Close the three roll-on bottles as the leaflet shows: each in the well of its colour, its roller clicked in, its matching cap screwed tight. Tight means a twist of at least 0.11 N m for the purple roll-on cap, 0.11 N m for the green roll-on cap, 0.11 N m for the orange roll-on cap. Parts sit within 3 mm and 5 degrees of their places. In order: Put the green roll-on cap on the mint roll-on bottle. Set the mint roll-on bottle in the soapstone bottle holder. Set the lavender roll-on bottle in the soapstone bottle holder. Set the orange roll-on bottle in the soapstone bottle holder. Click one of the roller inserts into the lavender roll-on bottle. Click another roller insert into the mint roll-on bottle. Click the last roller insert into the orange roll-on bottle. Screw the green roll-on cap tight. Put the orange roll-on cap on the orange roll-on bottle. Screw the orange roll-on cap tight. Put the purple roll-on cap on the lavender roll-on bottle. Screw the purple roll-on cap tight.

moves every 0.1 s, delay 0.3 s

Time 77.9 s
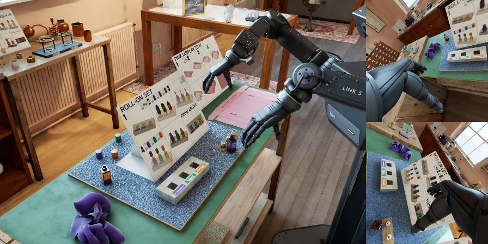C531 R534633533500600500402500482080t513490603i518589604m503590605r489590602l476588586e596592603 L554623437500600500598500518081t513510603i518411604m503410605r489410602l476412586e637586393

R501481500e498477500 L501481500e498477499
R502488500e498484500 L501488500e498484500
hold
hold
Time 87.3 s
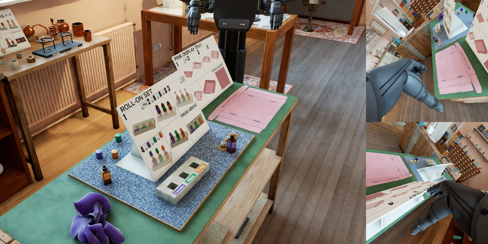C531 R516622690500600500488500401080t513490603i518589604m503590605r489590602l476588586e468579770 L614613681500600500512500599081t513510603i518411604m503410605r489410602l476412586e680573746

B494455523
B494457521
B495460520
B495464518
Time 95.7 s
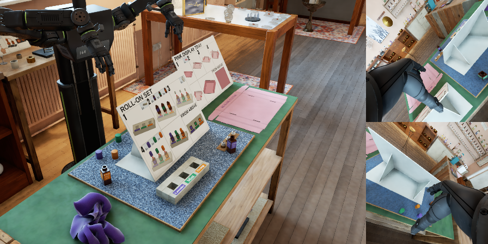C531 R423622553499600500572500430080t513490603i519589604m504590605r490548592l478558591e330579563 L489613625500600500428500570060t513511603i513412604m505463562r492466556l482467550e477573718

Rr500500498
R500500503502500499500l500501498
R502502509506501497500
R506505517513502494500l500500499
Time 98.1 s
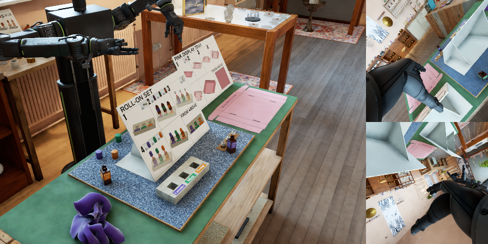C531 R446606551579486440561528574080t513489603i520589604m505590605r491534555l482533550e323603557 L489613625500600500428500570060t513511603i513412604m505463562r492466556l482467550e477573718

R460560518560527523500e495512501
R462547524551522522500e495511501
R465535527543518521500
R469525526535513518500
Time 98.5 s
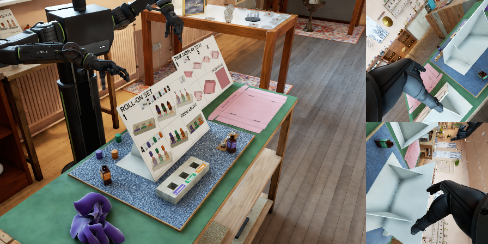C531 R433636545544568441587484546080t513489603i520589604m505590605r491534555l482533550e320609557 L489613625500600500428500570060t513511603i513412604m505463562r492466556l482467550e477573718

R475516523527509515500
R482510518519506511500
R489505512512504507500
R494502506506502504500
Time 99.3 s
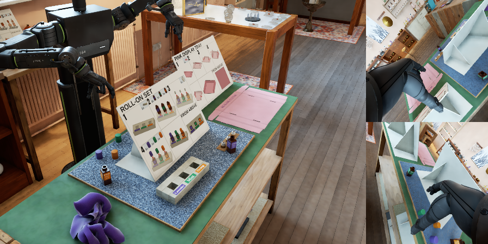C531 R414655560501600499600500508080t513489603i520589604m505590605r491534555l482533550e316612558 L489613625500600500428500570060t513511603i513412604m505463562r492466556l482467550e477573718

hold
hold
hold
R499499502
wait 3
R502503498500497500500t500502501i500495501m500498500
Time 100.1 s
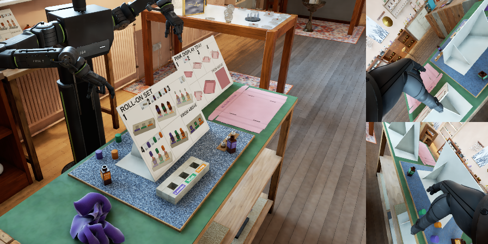C531 R414655560500600500600500508080t513489603i520589604m505590605r491534555l482533550e316612558 L489613625500600500428500570060t513511603i513412604m505463562r492466556l482467550e477573718

R506509493500493500500t500507501i500489501m500492500
R514519485500487500500t500511501i500486501m500488500
R521528477500481500500t500512501i500488500m500488500
R528538470500476500500t500512500i500489500m500488500
R532544465500473500500t500512500i500491500m500488500
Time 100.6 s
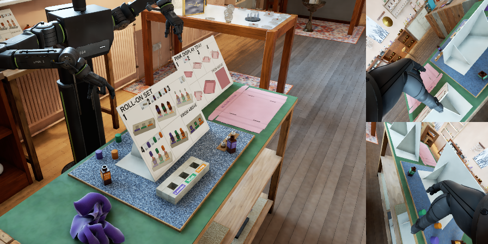C531 R415656559500600500599500512080t513492604i520584605m505587605r491534555l482533550e317613558 L489613625500600500428500570060t513511603i513412604m505463562r492466556l482467550e477573718

R531546466500475499500t500510500i500495500m500493500
R527543471500479499500t500505500i500497500m500495500
R518534481499487499500t500499500i500499500m500499500
R509524490t500509499i500494499m500494499r500500499l500500499
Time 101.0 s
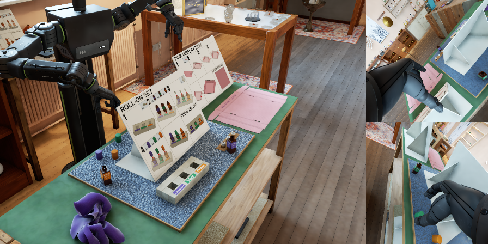C531 R424668549499600500593501538051t513506605i520569606m505572605r491534555l482533550e331619555 L489613625500600500428500570060t513511603i513412604m505463562r492466556l482467550e477573718

R502513497t500501500i500499500m500498500r500500501l501500500
R499505500499499500500t500508499i500496499m500496499r501500500
Rt500498500i500502500m500501500r500500501
hold
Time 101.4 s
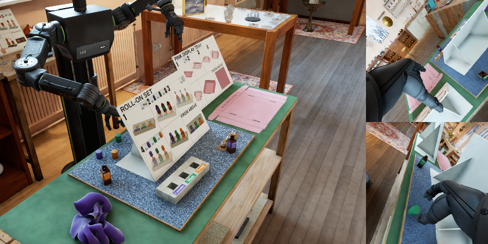C531 R432681541500600501584500555042t513511605i520565605m505567605r491534555l482533550e347627557 L490613625500600500428500570060t513511603i513412604m505463562r492466556l482467550e477573718

hold
R501500501
R501501502
R501505502
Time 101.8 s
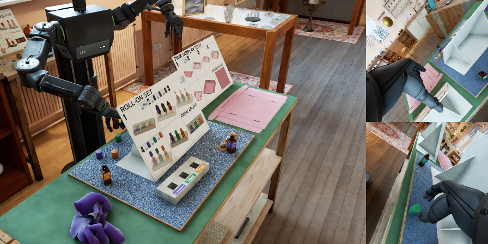C531 R431683541500600501583500556037t513515604i520564605m505565605r492534556l483533550e348627557 L489613625500600500428500570060t513511603i513412604m505463562r492466556l482467550e477573718

R501509502499500499500
R500514502
R500517502
R499517501
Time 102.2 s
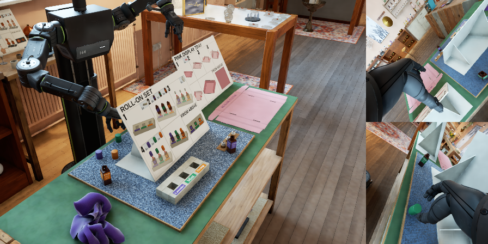C531 R432683541500600500583500556039t513514604i520565605m505565605r492534556l483533550e348628557 L489613625500600500428500570060t513511603i513412604m505463562r492466556l482467550e477573718

R499515501t500503500i500498500m500498500
R499512501t500505500i500495500m500496500
R500508501
Rt500504500i500496500m500496500
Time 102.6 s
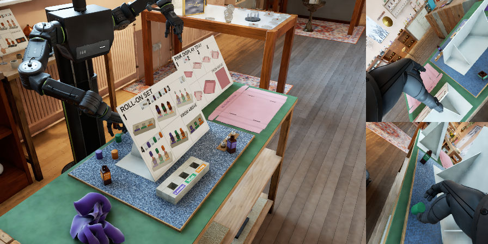C531 R432689541500600500583500556039t513513604i520565605m505565605r492534556l482533550e349631558 L489613625500600500428500570060t513511603i513412604m505463562r492466556l482467550e477573718

R499501501t500504500i500496500m500496500
R499500501t500504500i500496500m500496500
Rt500504500i500496500m500496500
Rt500504500i500496500m500496500
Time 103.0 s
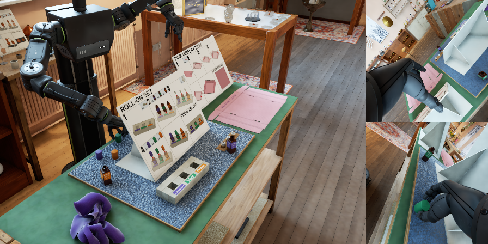C531 R432693541500600500583500556030t513518604i520560605m505561605r492534556l482533550e350633558 L489613625500600500428500570060t513511603i513412604m505463562r492466556l482467550e477573718

Rt500504500i500496500m500496500
Rt500499500i500501500m500496500
Rm500496500
Rt500504499i500498500m500499500
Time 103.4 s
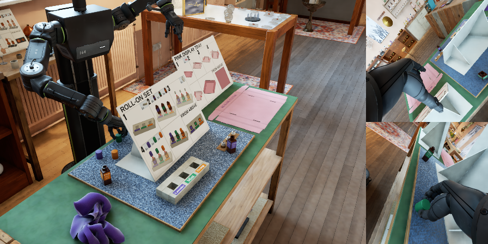C531 R432693541500600500583500556022t513522605i520556605m505557605r492534556l482533550e349633558 L489613625500600500428500570060t513511603i513412604m505463562r492466556l482467550e477573718

Rt501511497i500495499m500498499r500500498l500500498
Rt500510498m500500499
Rm500498499r500500497
Rm500497499l500500498
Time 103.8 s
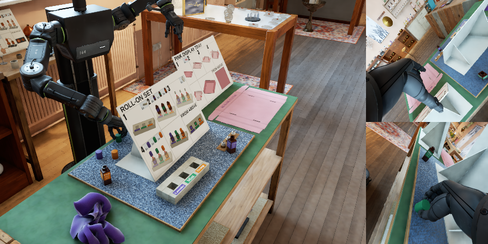C531 R432693541500600500583500556022t513521605i520557605m505554605r492534556l482533550e349633558 L489613625500600500428500570060t513511603i513412604m505463562r492466556l482467550e477573718

Rt501509498i499495499m500495498r500500498
Rt501510498r500500498l501500498
Ri499494499r500500498l501501498
Rt502510498r500500498
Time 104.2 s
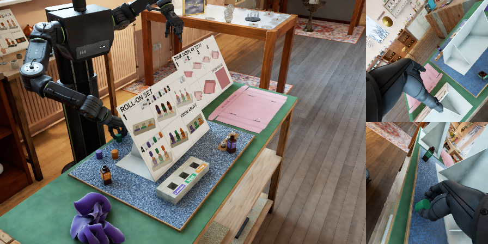C531 R432693541500600500583500556019t512523604i520556605m505555605r492534553l482533548e349633558 L489613625500600500428500570060t513511603i513412604m505463562r492466556l482467550e477573718

R499498501r500500498l500500498 L499500501t500497501i500503501
R499492501 L497504498t500492501i500509501
R500484501500501500500r500501498l500500498 L494510494t500489501i500512501
R502469503500503500500 L489520487t500489501i500511500
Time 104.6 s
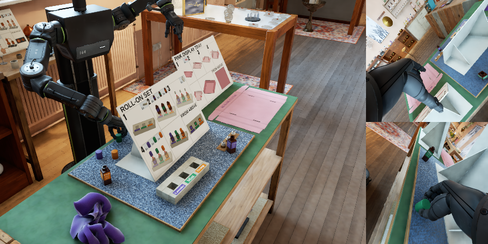C531 R432693541500600500583500556019t512523604i520555606m506555605r492534551l483534546e349633558 L489613625500600500428500570060t513511603i513412604m505463562r492466556l482467550e477573718

R505454506500506500500e494477494 L484530480t500489500
R510440512500512500500e492469493 L479541472t500489500i500506499
R516433517500518500500t501512497i499493498r500501499l500501500e494465494 L476549467t500496500i500502500r500500499
R521429522501522500500t501513496i498492498m499494498e499465496 L473554464t501484499i501517499m500500498r500500498l500500499
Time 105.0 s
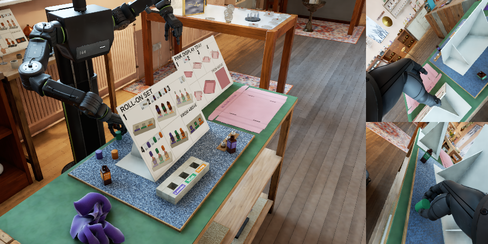C531 R433688542500600500584500555019t513523605i520555606m506554605r492534548l482534544e348631558 L488616623500600500428500570043t513500605i513425606m505463562r492466556l482467550e478573716

R523429524501523500500t501514496e505463498 L472556463t500498500i500503500m501500500r500501500l500501500
R524428525501524500500r499501499l500501499 L472556462499501500500t500498500i500502500m500500501
R523429524500523500500i499492497 L473556463t499503500m500500501r500500501l500500501
R524429525500523500500 L473557464i499498500e493526444
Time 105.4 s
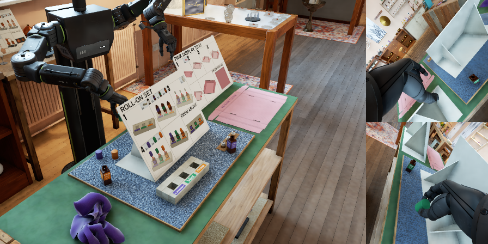C531 R438666546500600499593500538018t513524605i520555606m505554605r492535548l482534543e345619555 L480633612500600501428499570031t513490605i513432606m505463562r492466555l482467550e479574702

R524429525500522499500 L476558468e491529448
R524428525501521499500 L481556476e492531457
R523429525501520499500 L487551485e495531469
R522434524500518500500 L493538493
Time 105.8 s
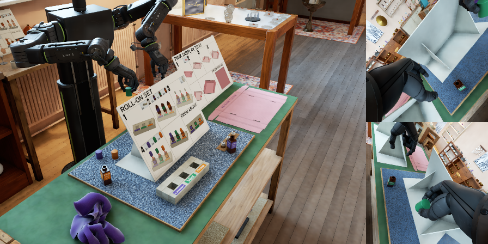C531 R446641555500600499599501510018t513524604i520555605m505554605r491536547l482535542e349605556 L471653598500600501429499570027t513488605i513434606m505463563r492466556l482467550e478581682

R519443522500515500500e527461520 L497526498
R514457517500510500500e519464519 L500513501
R509471511500506500500 L500505501
R504484506
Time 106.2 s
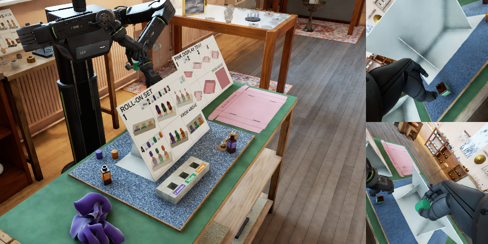C531 R454617563500600500599500485018t513524604i520555605m505554605r491536547l482535542e358591561 L466671591500600501429499570027t513488605i512433606m505463562r492466556l482467550e475591669

hold
R499498501499501499500
Rt500513496i499492498
hold
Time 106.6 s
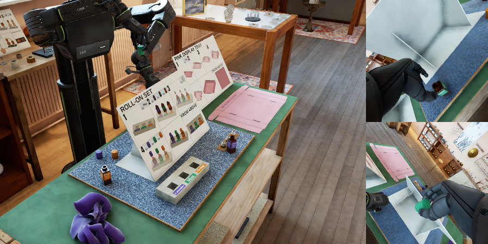C531 R459605567500600500597500476018t513524604i520555605m505554605r491536547l482535542e364581566 L466674591500600500429500570027t513488605i512433606m505463562r492466556l482467550e476593668

hold
hold
R500500501
hold
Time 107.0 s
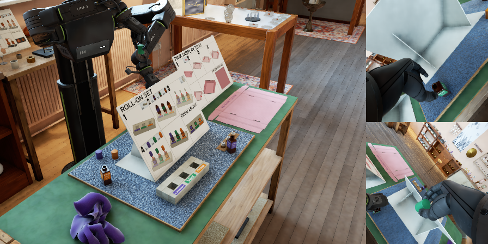C531 R459604567500600500597500475018t513524604i520555605m505554605r491536547l482535542e363581566 L466674590500600500429500570027t513488605i512433606m505463562r492466556l482467550e476593668

L500499502
hold
hold
L499499501
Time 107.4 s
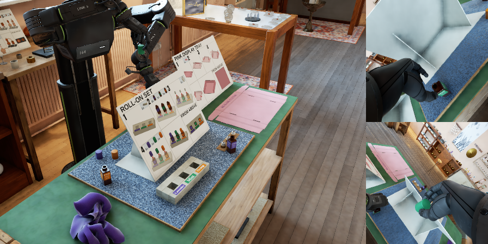C531 R459604567500600500597499475018t512524604i520555605m505554605r491536547l482535542e363581566 L466674590500600500429500570027t513488605i512433606m505463562r492466556l482467550e476593668

L499499501
hold
L500502501
L500508500
L500515500
L500521500
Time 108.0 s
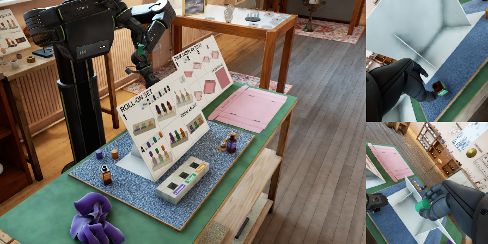C531 R459604567500600500597499475018t512524604i520555605m505554605r491536547l482535542e363581566 L466674591500600500429500570027t513488605i512433606m505463562r492466556l482467550e476593669

L500524501
L500522501
L499518502t500495500i500505500
L499512502
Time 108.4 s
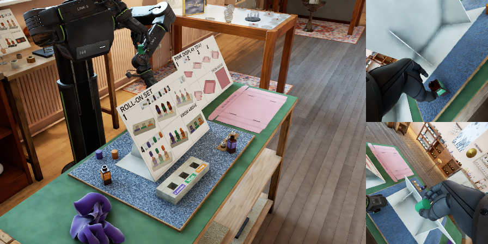C531 R459604567500600500597499475018t512524604i520555605m505554605r491536547l482535542e363581566 L466680590500600500429500570027t513488605i512433606m505463562r492466556l482467550e476596667

L499507501t500495500i500506500e501510499
L499504501t500495500i500506500e503512502
Lt500495500i500506500
Li500506500
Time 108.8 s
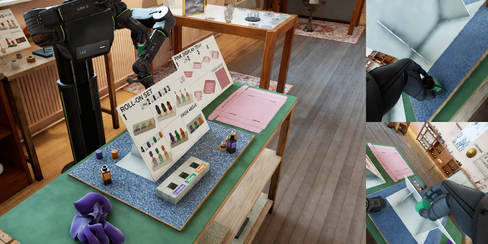C531 R459604567500600500597499475018t512524604i520555605m505554605r491536547l482535542e363581566 L466686590500600500429500570022t513484605i512437606m505463562r492466556l482467550e476601666

Lt500501500i500507500
Li500506500
Lt500494499i500505499
Lt501487497i502509497m500501500r500500498l500500498
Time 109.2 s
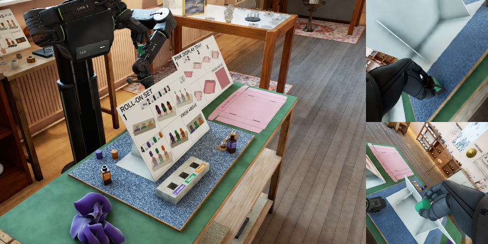C531 R459604567500600499597499475018t512524604i520555605m505554605r491536547l482535542e363581566 L466686590500600500429500570016t513482605i513443606m505463560r492466556l482467550e477604667

Lt501482496i502515494m500500498l501500498
Li503516495r500500497
R497498499 L499498501m500500498l501500498
R494495496 L499492501m500500498r500500498
R487489489e492495499 L500479501i502515495m500500497r500500498l500500498
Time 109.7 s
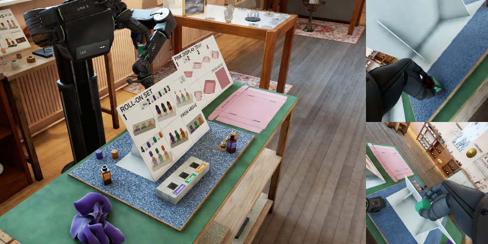C531 R459604567500600500597499475018t512524604i520555605m505554605r491536547l482535542e363581566 L466686590500600500429500570014t513481605i513445605m505463559r492466554l482467549e477604667

R479481482e485489500 L500463501t502484496r500500498l500500498
R472476476e480486501 L500447502500501500500t502486497i501513496m500500498r500500498
R469473473e479485502 L502435503500502500500t502488497i501511496m500500498r500500498l500500498
R472476475500500501500e483489502 L507428505500505500500t502486497i502513496m500500498r500500498
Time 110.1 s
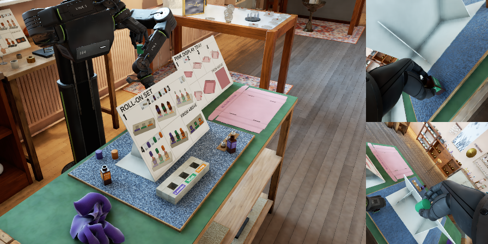C531 R457603565500600500597500475018t512524604i520555605m505554605r491536547l482535542e362580566 L466684590500600500429500570014t512481605i514445606m505463557r492466552l483467547e477602668

R479481482e490491502 L514426507500508500500t501484496i502514495m500499498r500500498l500499498
R488489489e495495502 L522428511500513500500i503515495r500499498
R495495496 L529431515500516500500
L535435519500519500500l500499499
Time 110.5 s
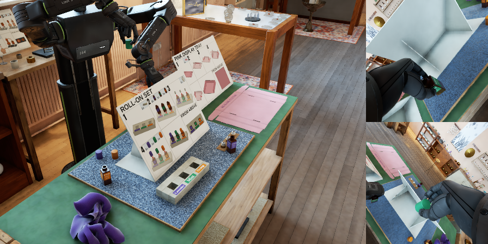C531 R448595556501600500597499475018t512524604i520555605m505554605r491536547l482535542e354575566 L467664591500600500431500572014t513481605i513445605m505463554r492466550l482467545e478590674

L539439521500521500500r499499499
L541447522500522500500
L541458521500521500500
R499499501 L536472519500517500500
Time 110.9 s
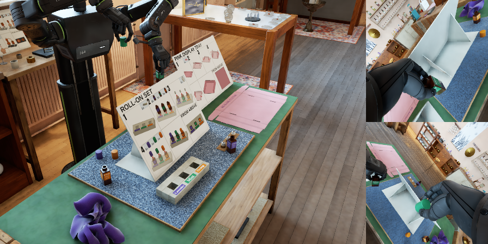C531 R445592553500600500597500475018t512524604i520555605m505554605r491536547l482535542e352574567 L476639595500600500444500583014t513481605i514445605m505462553r492466548l482466543e480581689

L527485514500512500500
L517493509500508500500
hold
Lt502484496i501515495r500499499
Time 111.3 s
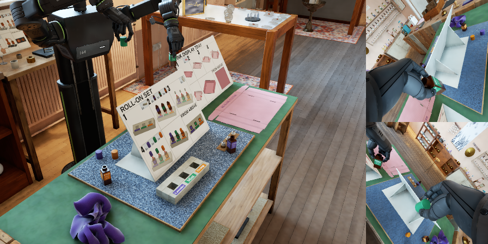C531 R445592553500600500597500475018t512524604i520555605m505554605r491536547l482535542e352574567 L491623603500600500467500594014t513481605i514445605m505462553r491465547l482465543e483583700

hold
hold
hold
hold
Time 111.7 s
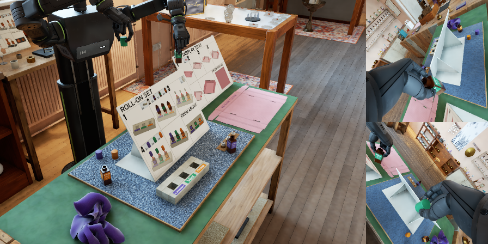C531 R445592553499600500597500475018t512524604i520555605m505554605r491536547l482535542e352574567 L495622605499600500473500596014t513481605i514445605m505462553r491465547l482465543e484585702

L498499501
hold
hold
hold
hold
